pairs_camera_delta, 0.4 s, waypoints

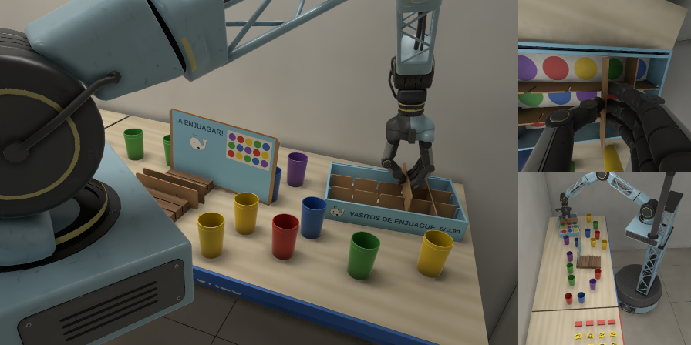R 388 10 1029, 11 89 44, 96 1 -26, 0, tips 0 -12 176, 30 10 178, 0 10 177, -30 10 177. Base. Camera 584, 5 -87 -49

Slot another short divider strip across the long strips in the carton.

position x=+0 y=+13 z=+7 rotation rx=+0.3 ry=-0.6 rz=+0.1 thumb thumb_x=+0 thumb_y=+11 thumb_z=-5 index index_x=+0 index_y=-5 index_z=-2 middle middle_x=+0 middle_y=-6 middle_z=-2 ring ring_x=+0 ring_y=-4 ring_z=-1
